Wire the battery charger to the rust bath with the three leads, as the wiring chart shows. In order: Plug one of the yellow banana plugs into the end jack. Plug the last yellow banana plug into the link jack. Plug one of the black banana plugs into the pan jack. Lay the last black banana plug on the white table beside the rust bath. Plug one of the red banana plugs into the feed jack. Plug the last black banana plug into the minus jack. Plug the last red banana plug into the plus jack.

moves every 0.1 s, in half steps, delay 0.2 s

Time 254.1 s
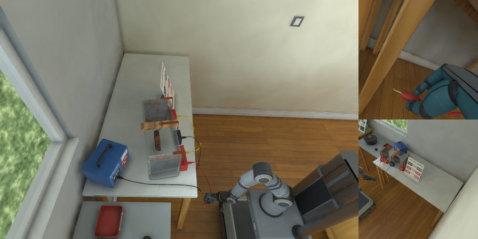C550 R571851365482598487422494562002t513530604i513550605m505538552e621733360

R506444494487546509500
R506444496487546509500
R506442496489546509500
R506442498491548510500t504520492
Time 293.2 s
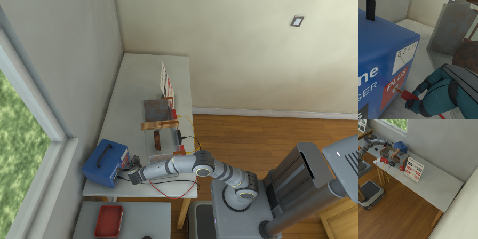C550 R451765383457589518527494596002t514530605i513551605m506538552e538693349

hold
R496498504
R492500505t500513495
R488500507
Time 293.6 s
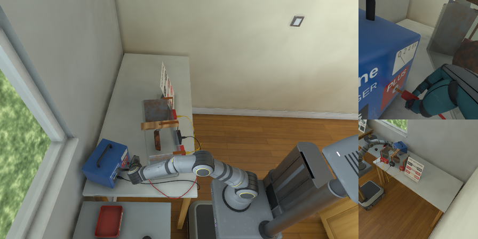C550 R451765383457589518527494596002t514530605i513551605m506538552e538693349

R488500505
R488500503t502514495i502486495
R490500501t503517494i503483494
Rt504519492i503481492
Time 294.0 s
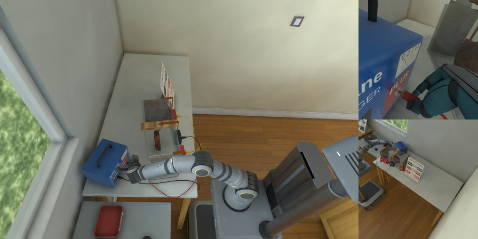C550 R450765384458589518527493596001t512531604i513551605m506538552e537695349

Rt504522491i504479491
Rt504524489i505476489
Rt504526488i505474488
hold
hold
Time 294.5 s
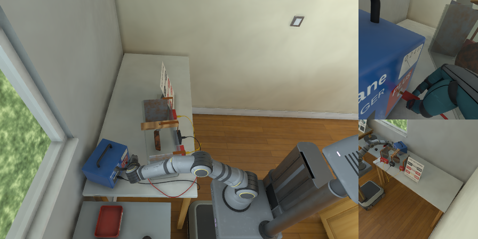C550 R449765384457589518527494596001t513531604i513551605m506538552e536696349

Rt504524488i505475488
Rt503518492i503481492
Rt501506498i501493498
R500500500t500499500i500501500
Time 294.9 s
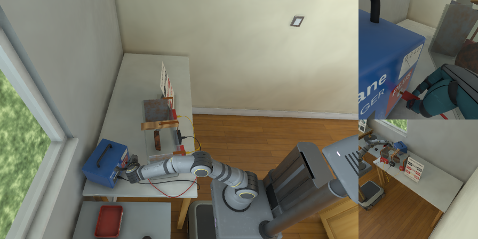C550 R449765384457589518527494596001t513531604i513551605m506538552e536696349

Rt500499500i500501500
Rt500499500i500502500
Rt500498500i500502500
Rt500497500i500503500
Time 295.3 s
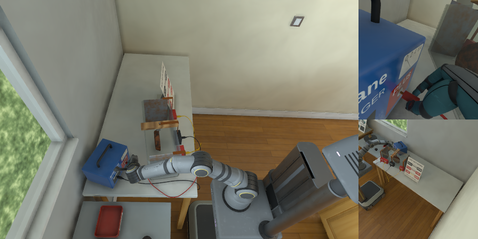C550 R449765384457589518527494596005t512529605i513554606m506538552e536695349

Rt500497500
Rt500496500i500500499m500499504
Ri500499500m500500505
Ri500499500m500500505
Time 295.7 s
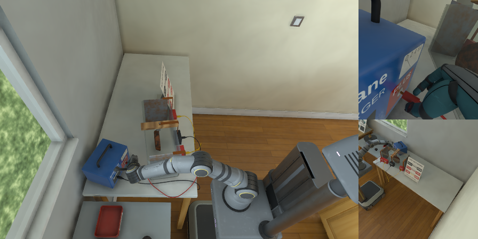C550 R449765384457589518527494596008t512526605i513556605m506537553e536695349

R500500502502504502500m500500503
R502502502502508502500t500503500i500497500m499499505
R502502502t500505500i500495500
Ri500495500
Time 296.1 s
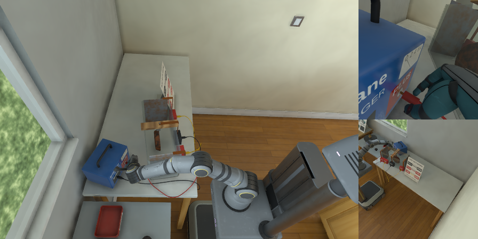C550 R449765384457588519528493596009t512524604i513555605m506537559e536696349

Rt500505500i500494500
Rt501503499i501496499
Rt501511496i502488496m500500499
Rt502519493i503481492m500500497
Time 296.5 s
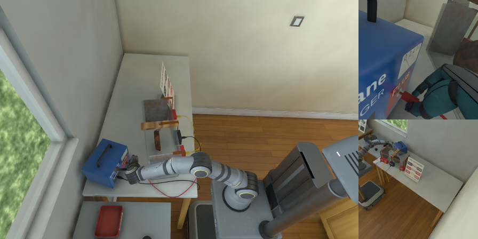C550 R449765384457588520530493595003t512528605i513551606m505536562e536696349

Rt503521491i504480490
Rt502522491i504479490m500500497
Rm500500497
hold
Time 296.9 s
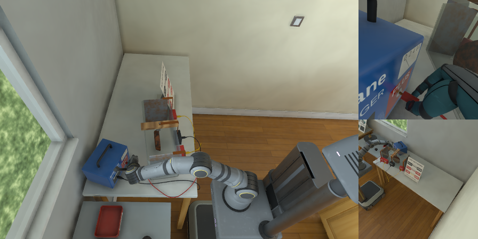C550 R449765385457588520530493595001t513529604i513549605m505537559e536696349

Rm500500497
hold
hold
R498498502t504531484i505470483m500501498
R496498502t506539475i508463474
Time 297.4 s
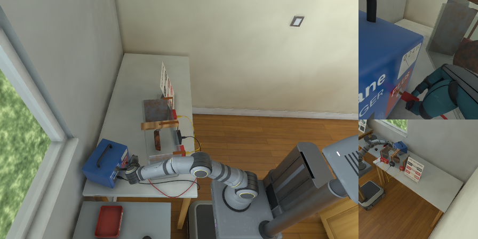C550 R449765385457588520530493595001t513529604i514549605m505537555e536696349

R492498501t506539475i508462473
R488500501m500500499
R484500503
R482500503
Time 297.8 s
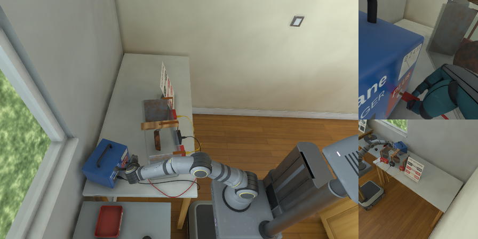C550 R449765385457588520530493595000t511531604i513550605m505538554e535697349

R480500503500500502500
R480500501
R480502501
R486510501t508532479i508465475
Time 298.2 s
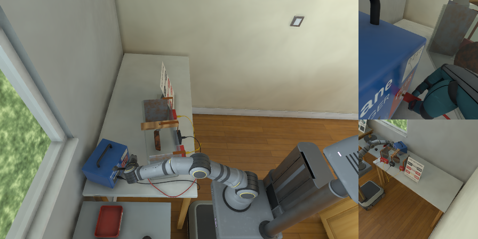C550 R447764385457588521531493595000t510535602i514547605m505537553e534699349

R484510501t508532478i509464473
R484512501
hold
hold
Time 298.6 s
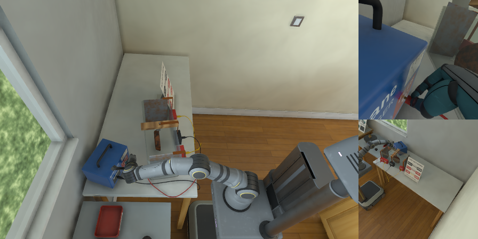C550 R446764385457588521531493595000t509536602i513548605m505537553e534700349

R494512502
R502514502
R508514503
R510514503
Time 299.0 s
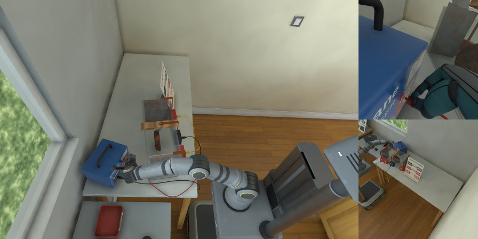C550 R446764385457588521531493595000t509536602i514547605m505537553e534700349

hold
R506512500
hold
hold
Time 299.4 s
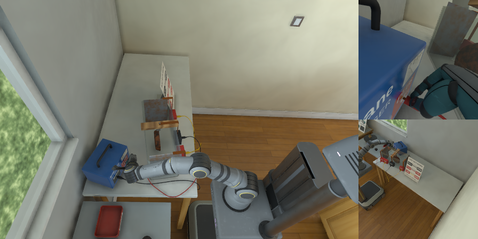C550 R447764385456587521531493595000t511535602i515546604m505537553e535698349

hold
R502508500
R500504500t507533478i507466474
R500502500t506525486i505474483m500500502
Rt503505498i501493496m500499506
Rt501489502i498508500m500499505
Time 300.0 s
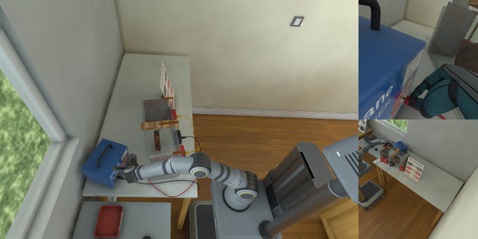C550 R447763385457588520531493595000t511535602i515546604m505537554e535698349

Rt501486502i498512501m500500507
Rt500486502i497514502
Rt500492501i499506501m500500503
Rt500498501
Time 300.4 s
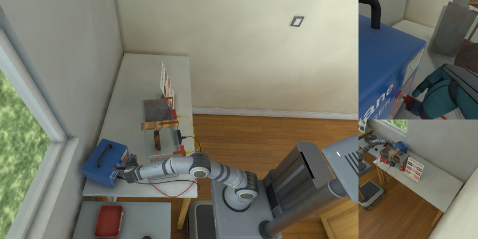C550 R447764385457588520531493595011t512523604i512557605m505537562e535698349

Ri500499500
R510502499t500501500
R520506495
R529508492
R529508492
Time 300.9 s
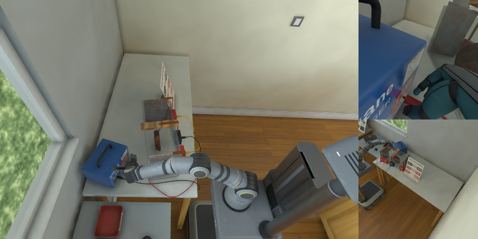C550 R448764385457588520531493595012t513522605i513557605m505536562e536697349

R520506493
hold
R504502500
hold
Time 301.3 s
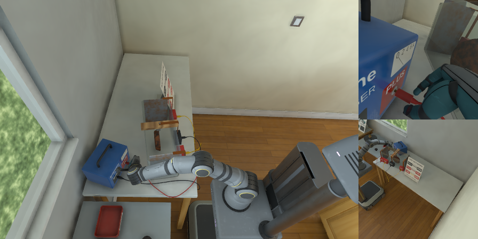C550 R452765384457588520530493595012t512522605i513556605m505536562e537694348

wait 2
Rt500503500i500498500
Rt501509498i501492498m500500499
Rt500505500i500496500m500500501
Rt500504500i500497500m500500501
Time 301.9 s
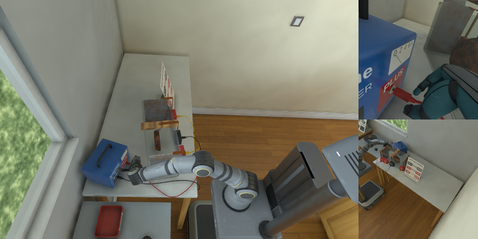C550 R452765384457588520531493595005t513527604i513552604m505536562e537693348

Ri500499501
Rt500503500i500497500
Rt500504500i501496500
Rt500504500i501496500
Rt500499500i500498500
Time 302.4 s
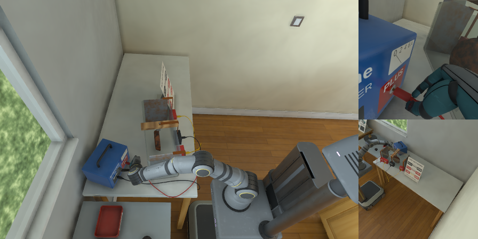C550 R452765384457588520530493595000t513530604i513549605m505536563e537693348

Rt500505498i500495498m500500499
Rt501511496i501490496m500500497
Rt502516494i503487494
Rt501509497i501493497m500500497
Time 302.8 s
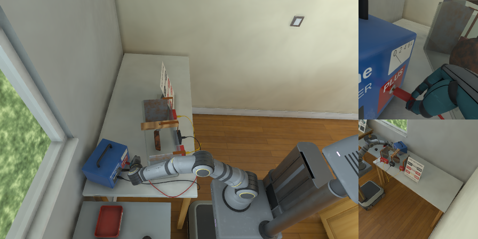C550 R452765384457588520531493595000t513531604i513548605m505536562e537693348

Rm500500497
hold
Rm500500497
hold
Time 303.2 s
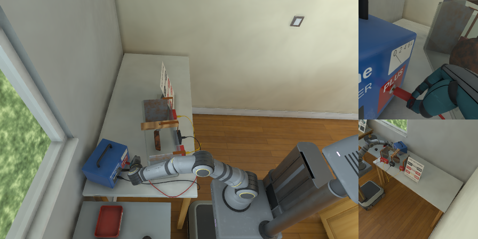C550 R452765384457588520531493595000t513532604i514547604m505537556e537693348

hold
Rt501513495i502488495m500500498
R500498502t502514495i503486495m500500498
R496498502t502515495m500500498
R492498503m500501498
R486498503t502518492i502482491
R482500503t502522490i502478489
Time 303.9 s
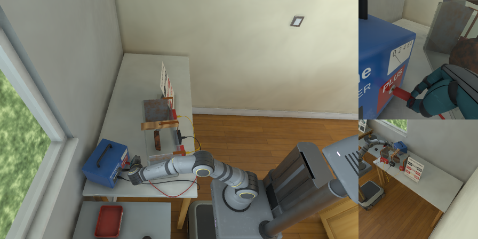C550 R452765384457588520531493595000t513533604i516548605m505537554e537694348

Rt503525488i504475487
Rt505527486i506473485
Rt506530483i507470482
Rt506531481i507469480
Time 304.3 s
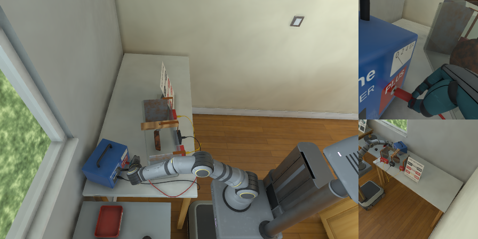C550 R452765384457588520531493595000t511534603i513547605m505538553e537695349

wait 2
R488502503
R486502501
R484502501
hold
Rt506528484i507471482
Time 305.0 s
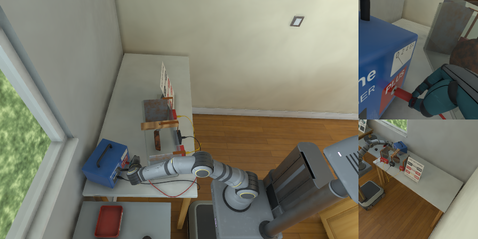C550 R451765384457588521531493595000t511535603i513548605m505538553e536695348

Rt506525485i507470481
hold
hold
R486506503
R484504503
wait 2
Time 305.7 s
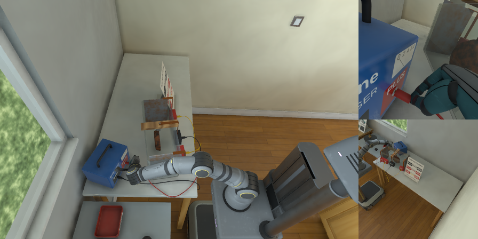C550 R451764384457588521531493595000t511539602i514547605m505538553e536696348

hold
R494502502t505523486i506470482
R500500500t505521488i506473484
R502500500t504513493i504480490m500500502
Rt502497500i501496497m500497504
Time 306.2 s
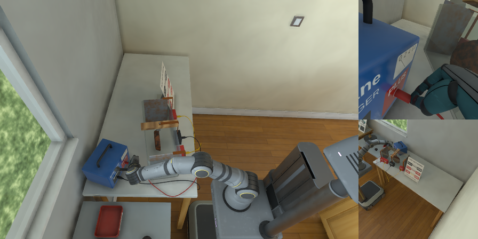C550 R451764384457588521531493595000t511539602i514547605m505538553e536695349

Rt501485502i499507500m500499508
Rt501484503i499510501
Ri499510502
Rt500494501m500500502
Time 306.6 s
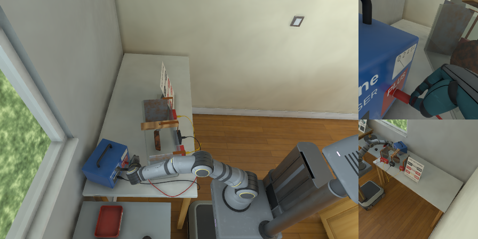C550 R451764384457588520531493595000t513532603i513549604m505536559e537694349

Ri500501500
Rm500500501
R496502504
R490504505
R485506509
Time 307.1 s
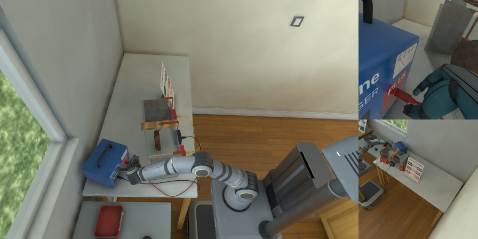C550 R451764384457588520530493595011t513523604i513555605m505536562e537695349

R485504509
hold
hold
hold
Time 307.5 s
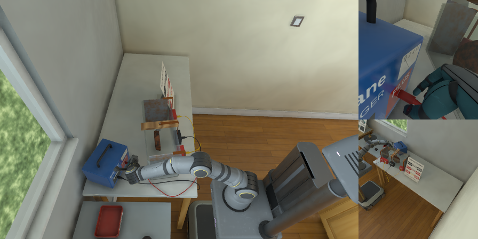C550 R449765385457588520531493595011t513522604i513555605m505536562e535697349

Rt500503500i500498500
Rt500505500i500496500
Rt500505500i500496500
Rt500505500i500495500
Rt500499500i501495500
